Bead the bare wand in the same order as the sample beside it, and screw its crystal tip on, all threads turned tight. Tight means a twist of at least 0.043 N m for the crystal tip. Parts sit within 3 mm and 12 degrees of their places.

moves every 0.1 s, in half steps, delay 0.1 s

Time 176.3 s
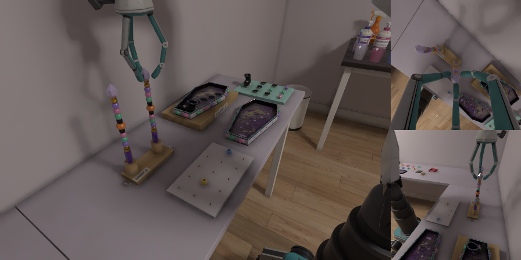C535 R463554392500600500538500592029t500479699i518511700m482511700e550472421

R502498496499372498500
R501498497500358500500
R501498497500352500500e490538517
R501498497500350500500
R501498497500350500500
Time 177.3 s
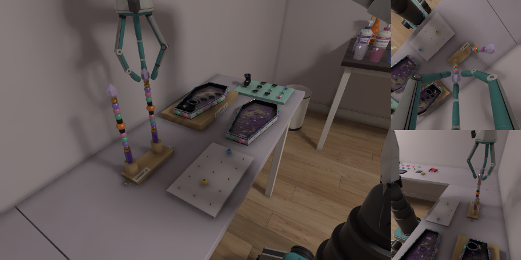C535 R463554392500600500404500528030t500479699i519511700m482511700e548484427

R501498497500348500500e493530507
R501498497500350500500
R501498497500350500500
R502498496500350500500e493526504
R501498497500348500500
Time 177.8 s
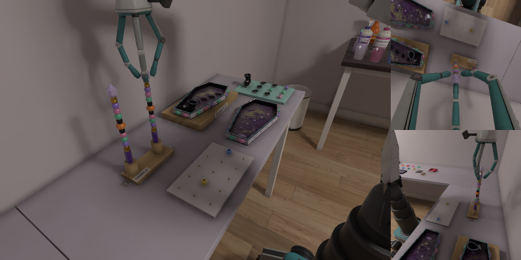C535 R463554392500600500433500426030t500479699i519511700m482511700e547490429

R501498497501348502500
R501498497500348500500e494522502
R501498497500348500500
R501498497500350500500
R501498494500350500500e497520502
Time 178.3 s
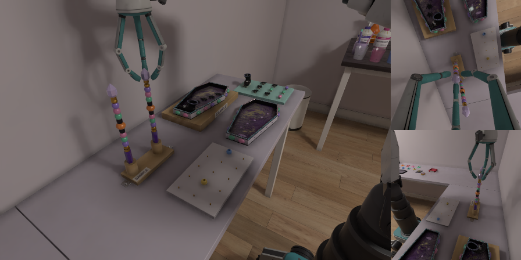C535 R463554392500600500529500404030t500479699i519511700m482511700e546495430

R501498497501350502500
R501498497501348502500t500503500i497498500m503498500
R501498497500348500500t500505500i495497500m505497500e496518501
R502498496500368500500
R501496497500448500500t500505500i495497500m505497500
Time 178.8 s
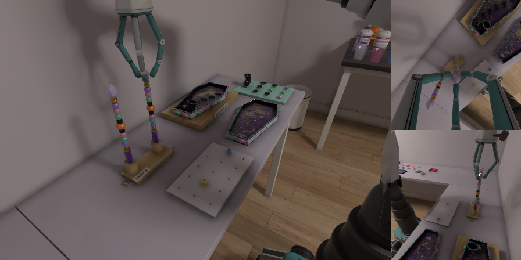C535 R463554392500600500597500474025t500481699i516509700m484509700e545499430

R501498497500538500500t500505500i499499500m501499500
R501498497500608500500t500503499i495497498m505497498e502488499
R501498497500640500500t500507497i489493495m511494495
R501498497502650499500t500510496i484491493m515491494
R502498496502652499500e503482498
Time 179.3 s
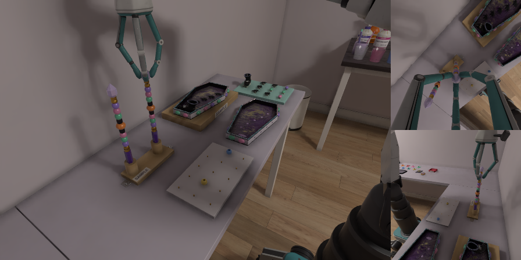C535 R463554392500600500592500460019t500484699i514508700m487508699e545498430

R501496497502654499500
R501496497501654502500i485492495m514493495e506476498
R501496497501656502500
R502496496500656500500
R502498496500656500500e504476495
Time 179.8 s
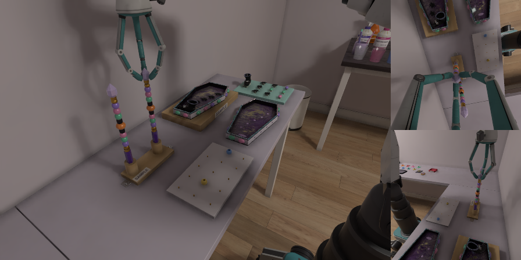C535 R463554392500600500513500401018t500485699i514508700m487508699e546494430

R501498497500654500500
R501498497500654500500
R501498497500654500500e502472492
R501496497500656500500
R501496497500656500500
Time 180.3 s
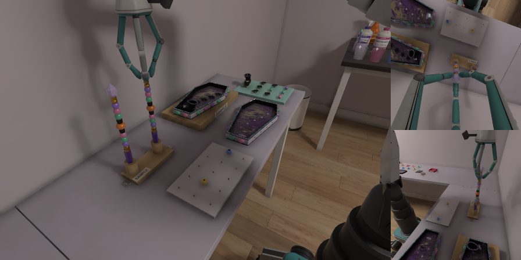C535 R463554392500600500421500439018t500485699i514508700m487508699e547489429

R501498497502656499500e502472489
R501498497500654500500
R501496497502654499500
R502498496500654500500e508470490
R501496497500654500500
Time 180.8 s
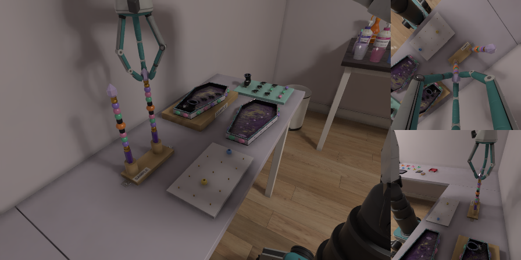C535 R463554392500600500407500537018t500485699i514508700m487508699e548483427

R501496497501656502500
R501496497503656501500e506462481
R502498496502656499500t500507498i489495496m510495497
R502496496500654500500t500502499i497498499m503499499
R501498497500634500500t500499500i501500500m499500500e504468481
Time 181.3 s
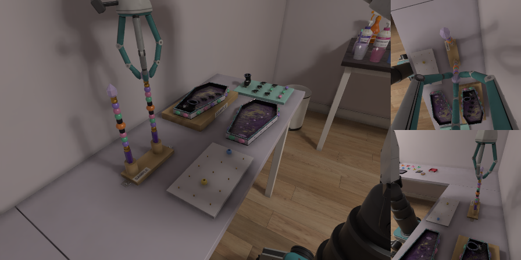C535 R463554392500600500476500597018t500485699i514508700m487508699e549476424

R502498499500554500500t500498500i501500500m499500500
R501498497500464500500t500498500i501501500m498501500
R501498497500394500500t500498500i502502500m498501500e497530517
R501498497500362500500t500497500i503502500m497502500
R501498497500350500500
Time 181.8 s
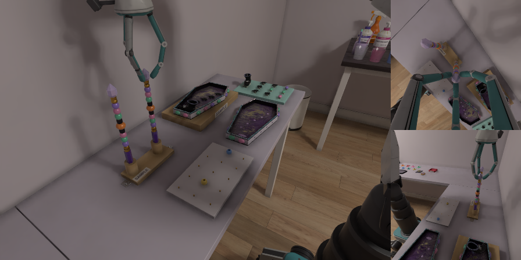C535 R463554392500600500513500599024t500482699i516509700m484509700e550474423

R502498496500346500500m498501500e494540519
R501498497500346500500t500499500
R501498497500346500500
R501498497500346500500e493534512
R501498497500344500500
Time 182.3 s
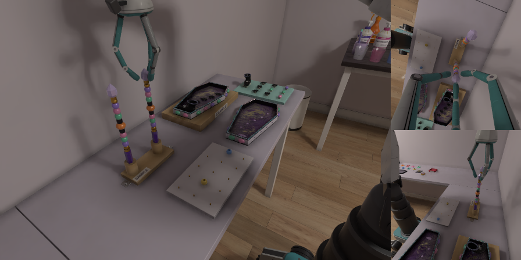C535 R463554392500600500422500563030t500479699i519510700m482511700e549482426

R501498497500344500500
R501498497500344500500e495534511
R501498497500346500500
R501498497500346500500
R501498497500346500500e492530506
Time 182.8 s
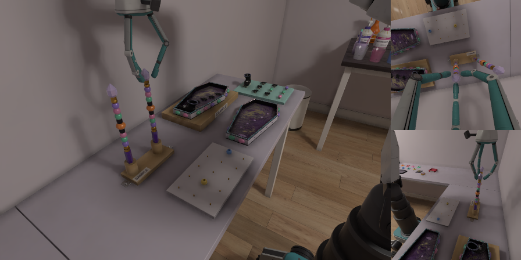C535 R463554392500600500407500464030t500479699i519510700m482511700e548488428

R501498497500346500500
R501498497500346500500e495522503
R501496497500346500500
R501498494500344500500
R501498494500344500500e494522502
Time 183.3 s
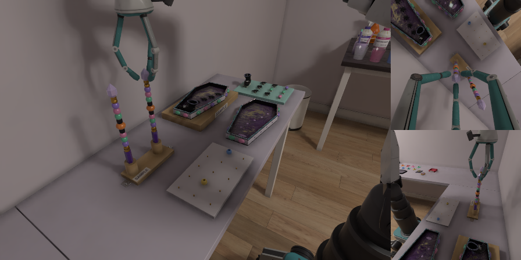C535 R463554392500600500483500401030t500479699i519510700m482511700e547493430

R501498497500344500500
R501498497500346500500
R501498497500346500500e496518501
R501498497500346500500t500503501i496498500m503498500
R501498497501346502500t500504501i495497500m505497500
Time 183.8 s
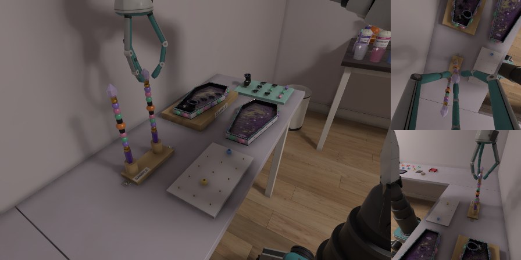C535 R463554392500600500577499436030t500479699i519510700m482511700e545497430

R502498496500356500500t500505500i495497500
R501498497500396500500t500506500i495497500m505497500
R501498497500440500500t500502499i498499499m502499499
Rt500506498i493496497m507496497
Rt500510496i488492495m513493495
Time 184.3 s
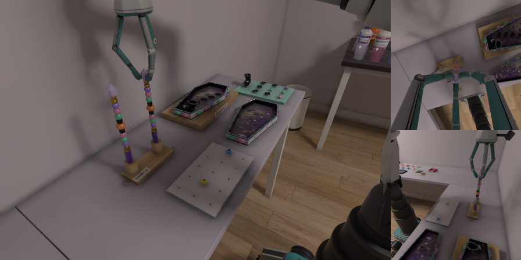C535 R463554392500600500599500515020t500483700i514508700m486508700e545501430

Rt500512496i485491494m515492494
hold
R501498497500510500500e503492501
R501498497500550500500
R501496497501594502500
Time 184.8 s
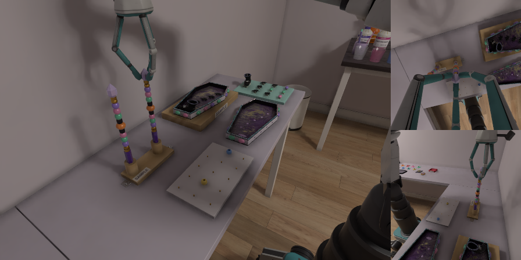C535 R463554392500600500598500518018t500485699i513508699m487508699e545501430

R501498497501628502500
R501498497500644500500e506486501
R502498496500648500500
R501496497500650500500
R501498497502652499500e501478494
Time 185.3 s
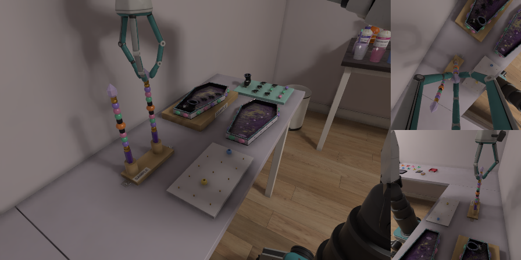C535 R463554392500600500583500444018t500485699i513508699m487508699e546498430

R501498497500652500500
R501496497500652500500
R502498496500652500500e502480496
R501498497500652500500
R501498497500652500500e504474495
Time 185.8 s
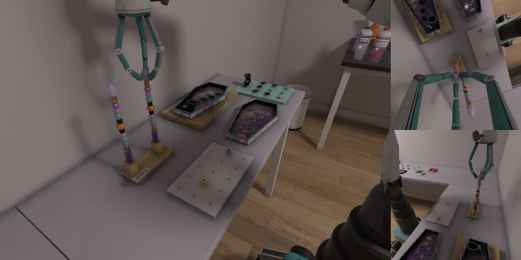C535 R463554392500600500506500400018t500485699i513508699m487508699e546494430

R501496497500652500500
R501498497500652500500
R501496497500652500500e503476493
R501498497500652500500
R502496496500652500500e504472492
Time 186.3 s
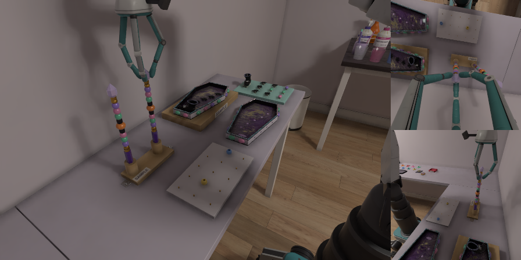C535 R463554392500600500413500452018t500485699i513508699m487508699e547489429

R502498496502652499500
R501498497500652500500e505470489
R501498497500652500500
R501498497500652500500t500510497m513491495e505466487
R501496497500652500500
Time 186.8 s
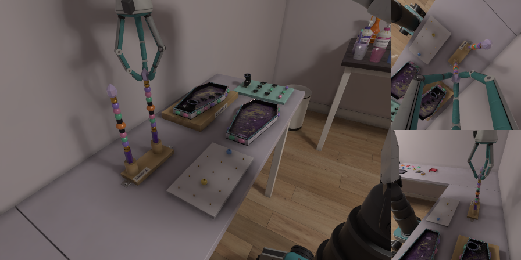C535 R463554392500600500413500549018t500485699i513508699m487508699e548483427

R501496497500652500500
R501498497502652499500t500507498i490494496m509494497e502468482
R502498496500652500500t500502499i497498499m503498499
R502496496502632499500t500499500i501500500m500501500
R502498496501552502500t500499500i501501500m499501500e501488494
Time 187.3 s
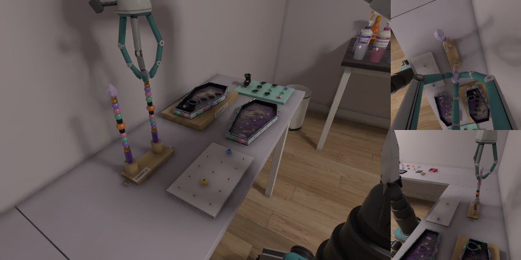C535 R463554392500600500487500599018t500484699i513508699m487508699e549476424

R501498497500464500500t500498500i501501500m498501500
R501498497500394500500t500498500i501501500m498501500
R501498497500362500500t500497500i503502500m497501500e494540519
R502498499500350500500
R501498497500346500500e493536514
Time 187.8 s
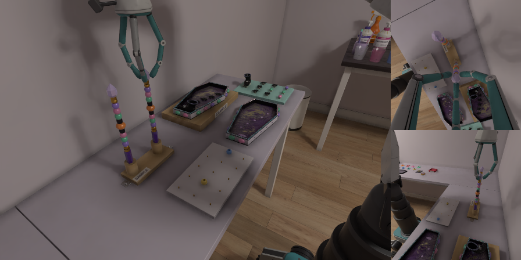C535 R463554392500600500493500600024t500481699i516509700m484510700e549478424

R501498497500346500500t500499500m499500500
R501498497500346500500e493534512
R501498497500346500500m499500500
R501498497500344500500e494530509
R501498497500344500500
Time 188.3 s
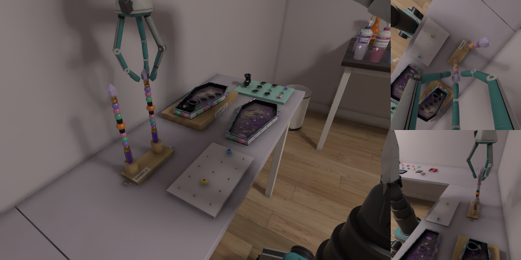C535 R463554392500600500407500536029t500479699i518511700m482510700e548484427

R501498497500344500500
R501498497500346500500e493532507
R501498497500346500500
R501498497500346500500e493524504
R502498496500346500500
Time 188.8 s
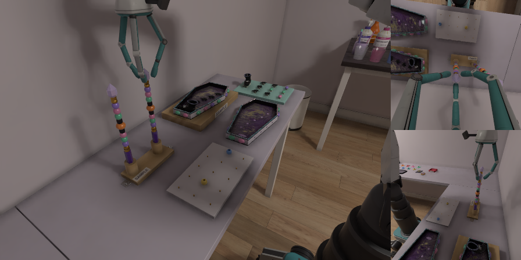C535 R463554392500600500422500438030t500479699i518511700m482510700e547490429

R501498497500346500500
R501498497500344500500e495524503
R501498497500344500500
R499498496501344502500
R501498494500346500500e493522500
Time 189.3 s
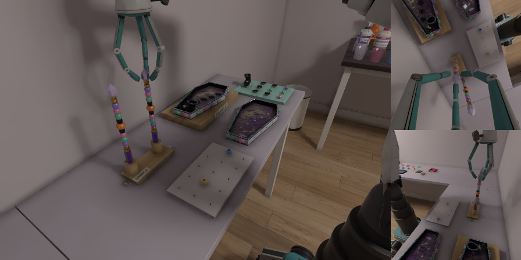C535 R463554392500600500515500401030t500479699i518511700m482510700e546495430

R501498497500346500500
R501498497500346500500
R501498497500346500500t500503500i497498500m503498500e496518501
R501498497500344500500t500505500i495497500m505497500
R501498497501366502500t500505500
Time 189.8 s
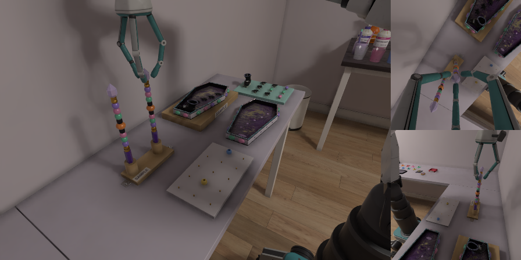C535 R463554392500600500593499463028t500479699i518510700m482510700e545499430

R502498496501446502500t500505500i495497500m505497500
R502498496500536500500t500501500i498498499m502499499e504496502
R502498496500606500500t500505498i493495497m508496497
R501498497500638500500t500509497i487493495m513493495
R501498497500650500500t500511496i485493494m514492494e504482499
